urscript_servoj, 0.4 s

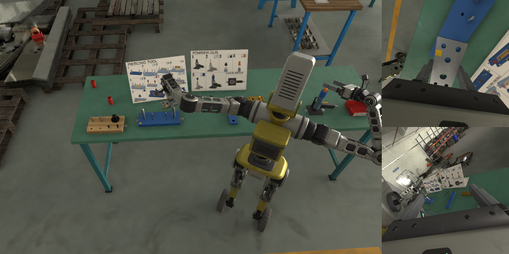R joints 24 80 29 130 -40 59 10, 288 -181 501, 37 91 -20, 83 -42 -36, 110. L joints 66 135 -87 87 108 -77 -92, 41 675 175, 1 0 -100, 67 74 0, 56. Torso joints 469. Base. Camera -1000 -26 1518, 54 29 -79, 46 -89 -1
servoj([0.4203, 1.3902, 0.5116, 2.2671, -0.7043, 1.0258, 0.1798]) # right
rq_move(0) # right
servoj([1.1515, 2.3528, -1.5201, 1.5127, 1.8928, -1.3421, -1.6084]) # left
rq_move(126) # left
set_torso([0.469])
set_base([0.000, 0.000, 0.0000])

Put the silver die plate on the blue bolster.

servoj([0.4184, 1.3851, 0.5140, 2.2663, -0.7075, 1.0300, 0.1805]) # right
servoj([1.2857, 2.3124, -1.6834, 1.2194, 1.8737, -1.3397, -2.0787]) # left
rq_move(149) # left
set_base([0.000, 0.000, -0.0001])
